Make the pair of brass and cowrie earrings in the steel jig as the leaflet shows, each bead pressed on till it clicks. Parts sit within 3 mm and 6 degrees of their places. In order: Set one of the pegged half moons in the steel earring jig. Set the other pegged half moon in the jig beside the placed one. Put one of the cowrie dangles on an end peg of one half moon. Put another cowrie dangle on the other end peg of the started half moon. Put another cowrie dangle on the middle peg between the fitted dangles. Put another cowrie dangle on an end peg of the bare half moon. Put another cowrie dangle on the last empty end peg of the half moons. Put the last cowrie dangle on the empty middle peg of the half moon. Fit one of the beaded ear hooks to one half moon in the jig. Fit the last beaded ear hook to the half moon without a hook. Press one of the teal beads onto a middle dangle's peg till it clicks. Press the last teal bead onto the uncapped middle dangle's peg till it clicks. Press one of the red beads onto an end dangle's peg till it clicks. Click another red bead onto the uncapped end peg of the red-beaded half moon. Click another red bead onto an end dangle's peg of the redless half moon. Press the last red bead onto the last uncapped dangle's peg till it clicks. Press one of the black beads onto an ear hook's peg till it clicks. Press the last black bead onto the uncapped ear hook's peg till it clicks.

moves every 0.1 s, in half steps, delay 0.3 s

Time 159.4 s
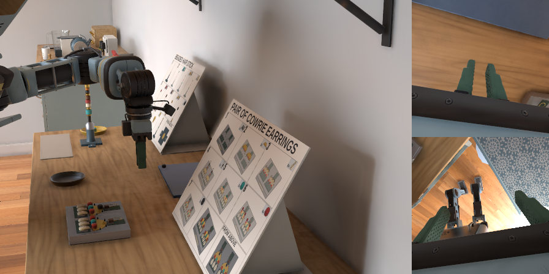C514 R390571502500600500476500403110e367535432 L462617630499600500524500403020e416559691

L528524578
L519520554
L512514533
L506508515
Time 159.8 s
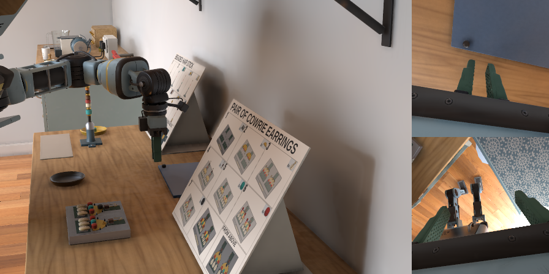C514 R390571502500600500476500403110e367536432 L470621653500600500523500403020e406563697

hold
hold
hold
L500506500
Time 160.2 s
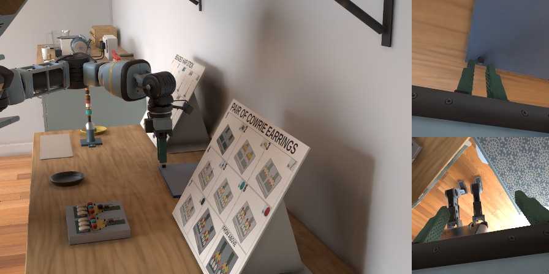C514 R390571502500600500476500403110e367535432 L472624659500600500523500403020e405564698

L500512500
L500516500
L500514500
L500508500
L500504500
